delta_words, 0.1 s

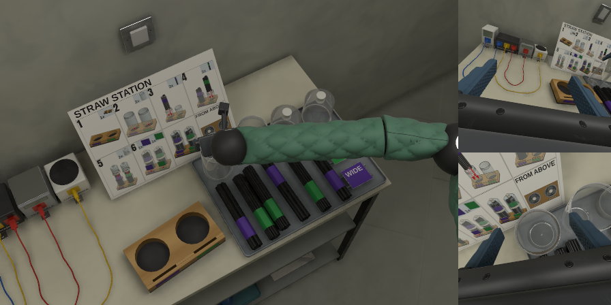R -54 1223 710, -17 80 58, 96 0 29, 101. L -314 1163 113, -42 12 90, 90 -8 43, 110. Base. Camera 1407, -1 88 48, 100 2 0

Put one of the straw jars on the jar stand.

R left 2 down 34 tipaway 0 L right 0 tipaway 0 B500500500
